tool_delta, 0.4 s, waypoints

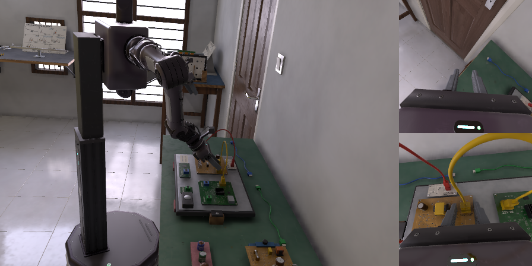R 138 685 1263, 71 70 7, 9 0 -100, 39. L 12 515 1734, 51 82 26, 65 -17 -74, 30. Base. Camera 768, 4 40 92, 100 -9 0

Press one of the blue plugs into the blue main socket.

R517515430522481508500 L500500500 B500500500
